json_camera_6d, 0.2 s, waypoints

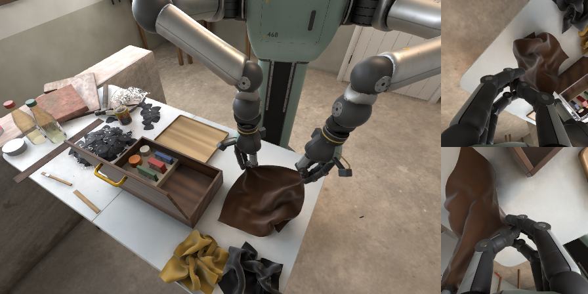R 93 54 782, 10 69 71, -39 -63 67, 0, tips 0 1 141, 23 -6 142, 0 14 149, -23 -9 142. L 246 77 680, -17 67 72, -96 5 -27, 0, tips 0 3 144, 23 8 142, 0 -11 150, -23 7 142. Base. Camera 729, -4 -67 -74
{"right": {"position": [0.093, 0.054, 0.782], "rotation": [-0.916, 0.342, -0.209, -0.389, -0.633, 0.670], "gripper": 0.000, "thumb": [0.000, 0.001, 0.141], "index": [0.023, -0.006, 0.142], "middle": [0.000, 0.014, 0.149], "ring": [-0.023, -0.009, 0.142]}, "left": {"position": [0.246, 0.077, 0.680], "rotation": [0.213, 0.737, -0.641, -0.963, 0.048, -0.266], "gripper": 0.000, "thumb": [0.000, 0.003, 0.144], "index": [0.023, 0.008, 0.142], "middle": [0.000, -0.011, 0.150], "ring": [-0.023, 0.007, 0.142]}, "base": [0.000, 0.000, 0.000]}

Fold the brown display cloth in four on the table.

{"right": {"position": [0.094, 0.032, 0.772], "rotation": [-0.918, 0.340, -0.202, -0.383, -0.632, 0.674], "gripper": 0.001, "thumb": [0.000, 0.008, 0.137], "index": [0.023, -0.005, 0.143], "middle": [0.000, -0.003, 0.143], "ring": [-0.023, -0.008, 0.142]}, "left": {"position": [0.251, 0.063, 0.668], "rotation": [0.231, 0.748, -0.622, -0.958, 0.062, -0.281], "gripper": 0.001, "thumb": [0.000, -0.012, 0.136], "index": [0.023, 0.008, 0.142], "middle": [0.000, 0.009, 0.142], "ring": [-0.023, 0.007, 0.143]}, "base": [0.000, 0.000, 0.000]}
